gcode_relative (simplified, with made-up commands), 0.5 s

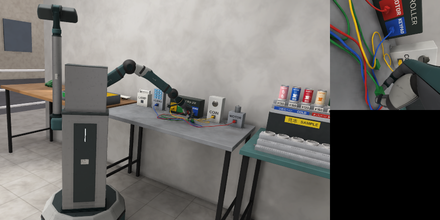R 17 -730 844, -46 -33 -82, 57 -82 1, 4, tips 14 33 124, 16 60 126, 7 44 63. Base. Camera -1644 -107 1293, 95 -24 -22, -22 -97 9

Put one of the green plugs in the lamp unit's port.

G91 G1 X2.2 Y2.3 Z20.5 A0.0 B0.0 C0.0 S0.0
